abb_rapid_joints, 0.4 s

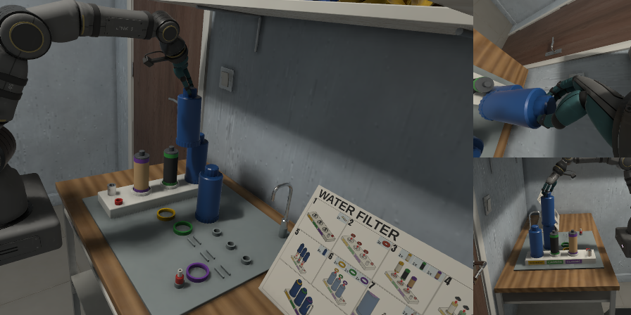R joints 20 15 24 76 15 50 -70, 584 45 399, 37 -24 -90, 54 84 0, 35, tips 13 14 104, 21 62 105, 6 62 105. Torso joints 573. Base. Camera 66 -805 608, 61 69 -39, 78 -62 12
MoveAbsJ [20.2,15.1,24.4,75.9,14.8,50.3,-70.1], vmax, fine, tool0;
g_MoveTo 35.0;
Set_thumb [13.0,14.4,104.4];
Set_index [20.6,61.9,105.4];
Set_middle [5.6,62.0,105.0];
Set_torso [572.8];
Set_base [0.0,0.0,0.0];

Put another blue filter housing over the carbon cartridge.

MoveAbsJ [22.3,11.8,29.0,82.9,23.5,51.5,-83.1], vmax, fine, tool0;
g_MoveTo 20.4;
Set_thumb [14.0,35.0,99.5];
Set_index [19.1,50.6,103.2];
Set_middle [5.3,51.6,101.8];
Set_base [0.0,-0.1,0.0];
